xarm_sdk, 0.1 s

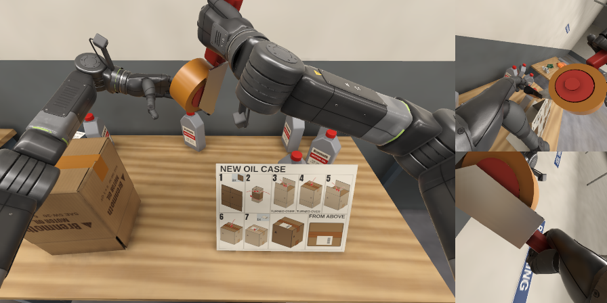R 557 -8 1379, 96 -28 5, 26 94 22, 0, tips 22 60 107, 21 39 76, 7 39 66, -9 34 62, -22 33 61. L 557 126 1194, -59 -69 -42, -76 65 0, 96, tips 15 23 117, 21 -116 117, 4 -117 119, -12 -117 115, -28 -114 95. Base. Head 0 43. Camera 78 -2 1483, 72 0 -69, 0 -100 0
right.set_servo_cartesian([557.4, -8.4, 1379.5, 77.1, 77.0, 61.1])
right.set_gripper_position(0)
right.move_thumb(21.7, 60.1, 107.1)
right.move_index(20.5, 39.4, 76.1)
right.move_middle(6.5, 38.6, 65.7)
right.move_ring(-8.9, 34.3, 62.4)
right.move_little(-22.1, 32.7, 60.6)
left.set_servo_cartesian([557.0, 126.0, 1193.7, -179.7, -65.0, -130.7])
left.set_gripper_position(850)
left.move_thumb(15.0, 22.9, 117.1)
left.move_index(21.1, -116.2, 117.5)
left.move_middle(4.3, -116.9, 119.0)
left.move_ring(-12.4, -117.3, 115.4)
left.move_little(-28.4, -114.2, 95.0)
base.move(0.0, 0.0, 0.0)
head.move(-0.1, 43.5)

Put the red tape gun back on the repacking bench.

right.set_servo_cartesian([556.1, -7.4, 1380.6, 79.0, 76.9, 63.0])
right.move_thumb(24.8, 78.0, 93.8)
right.move_index(19.4, 33.3, 73.1)
right.move_middle(6.7, 40.3, 57.8)
right.move_ring(-8.2, 36.5, 52.5)
right.move_little(-21.4, 34.7, 56.1)
left.set_servo_cartesian([556.0, 127.1, 1194.1, -179.5, -65.0, -130.9])
left.move_thumb(15.0, 23.2, 117.0)
left.move_index(21.2, -116.2, 117.5)
left.move_middle(4.3, -116.7, 118.4)
left.move_ring(-12.5, -117.3, 115.5)
left.move_little(-28.0, -114.6, 94.7)
base.move(9.0, -39.7, 0.0)
head.move(-0.2, 43.5)
